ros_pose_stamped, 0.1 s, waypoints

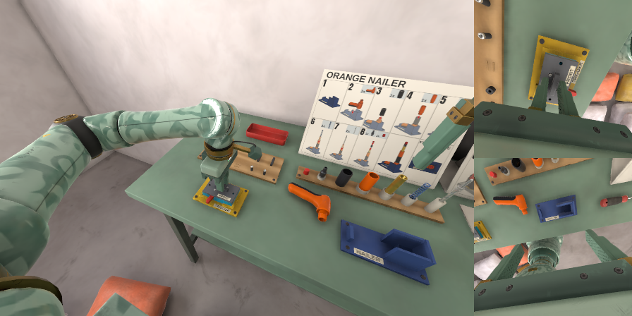R 469 -199 279, -1 -1 -100, 0 -100 1, 110. L 467 195 55, 0 0 -100, -100 -1 0, 18. Base. Head 24 43. Camera 199 33 449, 67 29 -69, 40 -92 0
right_pose: {position: {x: 0.4692, y: -0.1993, z: 0.2794}, orientation: {x: 1.000, y: 0.000, z: -0.003, w: 0.003}}
right_gripper: {position: 0.1100}
left_pose: {position: {x: 0.4673, y: 0.1954, z: 0.0553}, orientation: {x: -0.712, y: 0.702, z: 0.003, w: 0.001}}
left_gripper: {position: 0.0180}
base: {forward: 0.0000, left: 0.0000, turn_left: 0.000}
head: {pan: 0.412, tilt: 0.756}

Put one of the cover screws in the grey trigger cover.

right_pose: {position: {x: 0.4683, y: -0.1992, z: 0.2785}, orientation: {x: 1.000, y: 0.000, z: 0.000, w: 0.000}}
left_pose: {position: {x: 0.5339, y: 0.1447, z: 0.0626}, orientation: {x: -0.836, y: 0.548, z: 0.003, w: 0.000}}
base: {forward: -0.0011, left: 0.0004, turn_left: 0.000}
head: {pan: 0.404, tilt: 0.753}
